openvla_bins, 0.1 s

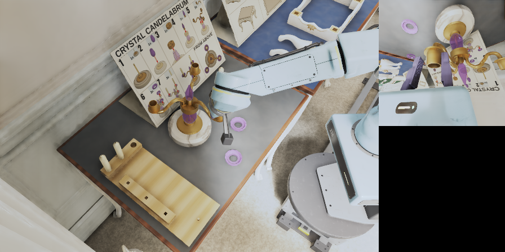R 73 -33 846, -11 26 96, -94 30 -19, 39. Camera 878, -1 -55 -84

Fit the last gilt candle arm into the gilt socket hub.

127 128 128 128 128 128 137
